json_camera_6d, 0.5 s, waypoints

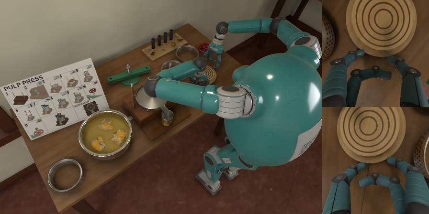R 309 -266 1488, -17 77 61, -77 -49 41, 21, tips 0 -31 146, 12 34 147, -12 -21 107. L 223 -142 1405, 13 30 94, 95 24 -21, 25, tips 0 36 146, 12 -33 149, -12 21 107. Base. Camera 1104, 2 -56 -83
{"right": {"position": [0.309, -0.266, 1.488], "rotation": [-0.621, 0.397, -0.676, -0.766, -0.492, 0.414], "gripper": 0.021, "thumb": [0.000, -0.031, 0.146], "index": [0.012, 0.034, 0.147], "middle": [-0.012, -0.021, 0.107]}, "left": {"position": [0.223, -0.142, 1.405], "rotation": [0.286, -0.925, 0.252, 0.949, 0.236, -0.210], "gripper": 0.025, "thumb": [0.000, 0.036, 0.146], "index": [0.012, -0.033, 0.149], "middle": [-0.012, 0.021, 0.107]}, "base": [0.000, 0.000, 0.000]}

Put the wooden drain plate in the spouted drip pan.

{"right": {"position": [0.305, -0.309, 1.409], "rotation": [-0.606, 0.389, -0.694, -0.776, -0.481, 0.408], "gripper": 0.020, "thumb": [0.000, -0.032, 0.146], "index": [0.012, 0.031, 0.147], "middle": [-0.012, -0.020, 0.107]}, "left": {"position": [0.232, -0.199, 1.334], "rotation": [0.298, -0.927, 0.227, 0.942, 0.247, -0.229], "gripper": 0.010, "thumb": [0.000, 0.034, 0.145], "index": [0.012, -0.021, 0.146], "middle": [-0.012, 0.021, 0.106]}, "base": [0.000, 0.000, 0.000]}
